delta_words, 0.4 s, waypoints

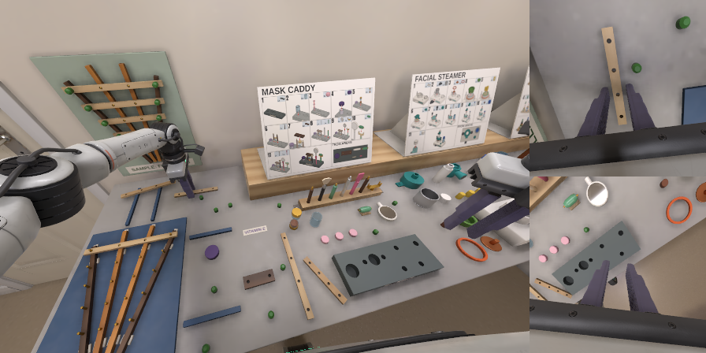R 430 348 194, 0 100 1, 86 0 -51, 30. L -290 532 451, 0 100 0, 23 0 -97, 30. Base. Head -7 45. Camera 546, 0 71 71, 100 0 0

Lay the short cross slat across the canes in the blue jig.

R right 0 L left 1 down 1 tipaway 0 close 30 B500500500
